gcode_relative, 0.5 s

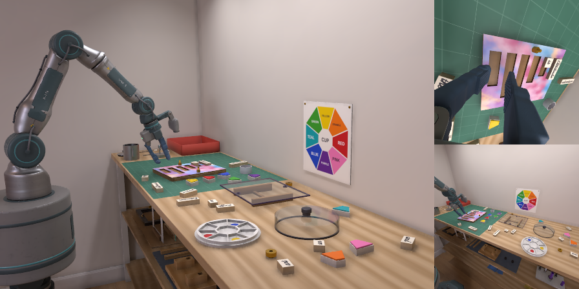R 585 39 77, 36 -2 -93, 93 -9 36, 32. Base. Camera -22 -1593 414, 46 87 -16, 88 -47 -3

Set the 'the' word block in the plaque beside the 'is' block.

G91 G1 X2.1 Y0.3 Z-1.5 A0.0 B0.0 C0.0 S32.3
M100 (base) -22.2 -2.9 0.0
